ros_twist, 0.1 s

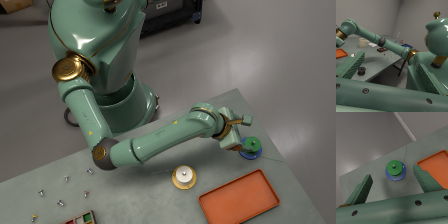R 733 -174 155, 56 39 -73, 58 -81 0, 86. L 405 131 354, -12 -99 -8, -99 11 5, 110. Camera 689 -535 908, -24 39 -89, 89 45 -4

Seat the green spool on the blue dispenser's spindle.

finished: true
